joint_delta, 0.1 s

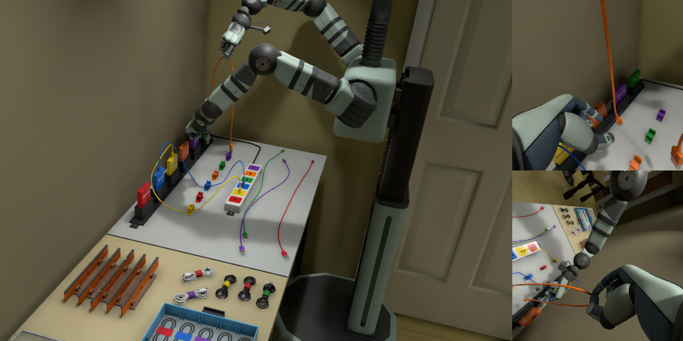R joints 132 17 77 81 47 -33 -98, 522 39 448, 34 0 -94, 1 100 0, 0, tips 14 33 91, 16 44 92, 5 38 53, -8 36 47. L joints 117 7 0 84 -38 -7 -2, 574 81 164, -23 -50 -84, -93 36 4, 14, tips 13 -21 104, 13 -58 106, 5 -36 62, -8 -34 56. Torso joints 769. Base. Camera 52 1710 945, 17 -87 -46, -97 -24 10

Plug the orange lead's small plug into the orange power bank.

Rt501508496i501493496m500500500r500500500 L462507513441467448492499t499500500i500500500m500500500r500501499 B500500500
